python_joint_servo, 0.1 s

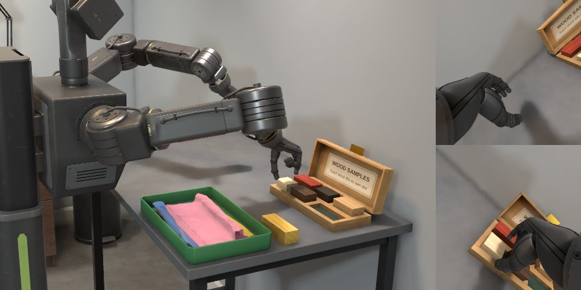R joints 108 37 -115 109 -125 63 -94, 573 -121 870, 9 -1 -100, 100 -2 9, 30, tips 13 10 104, 12 69 105, 5 36 62, -8 34 55, -18 33 50. L joints 111 40 -102 106 72 -71 68, 562 122 952, 0 0 -100, -100 5 0, 47, tips 13 -10 104, 18 -69 105, 3 -69 105, -11 -69 102, -24 -71 92. Torso joints 593. Base. Camera -332 -1399 1412, 46 84 -29, 88 -47 2
right.servo_j([1.889, 0.654, -2.013, 1.902, -2.185, 1.093, -1.641])
right.gripper.move(0.030)
right.move_thumb(0.013, 0.010, 0.104)
right.move_index(0.012, 0.069, 0.105)
right.move_middle(0.005, 0.036, 0.062)
right.move_ring(-0.008, 0.034, 0.055)
right.move_little(-0.018, 0.033, 0.050)
left.servo_j([1.936, 0.706, -1.785, 1.852, 1.250, -1.231, 1.185])
left.gripper.move(0.047)
left.move_thumb(0.013, -0.010, 0.104)
left.move_index(0.018, -0.069, 0.105)
left.move_middle(0.003, -0.069, 0.105)
left.move_ring(-0.011, -0.069, 0.102)
left.move_little(-0.024, -0.071, 0.092)
torso.move(0.593)
base.move(0.000, 0.000, 0.000)

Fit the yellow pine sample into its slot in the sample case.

right.servo_j([1.924, 0.778, -2.032, 2.021, -2.203, 1.104, -1.656])
right.gripper.move(0.031)
right.move_thumb(0.013, 0.009, 0.104)
left.move_thumb(0.013, -0.009, 0.105)
left.move_ring(-0.011, -0.070, 0.102)
left.move_little(-0.023, -0.071, 0.092)
